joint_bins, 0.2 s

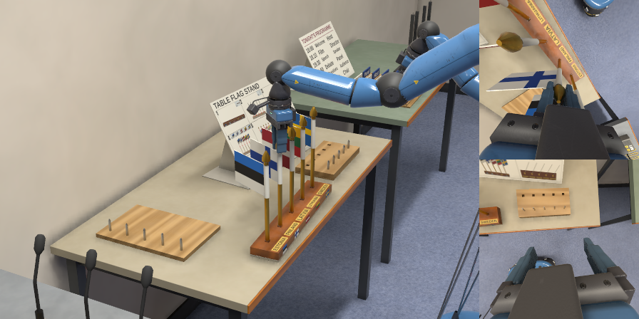R joints 17 0 130 0 -104 -20, 464 -335 1094, 42 -13 -90, 2 -99 15, 94. L joints 6 47 54 -1 -102 -146, 679 285 1058, -3 1 -100, -65 76 3, 24. Torso joints 817. Base. Camera 22 2106 1865, 36 -84 -40, -92 -39 -1

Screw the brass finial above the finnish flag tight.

128 128 128 128 128 128 255 128 129 127 128 128 67 0 128 128 128 128
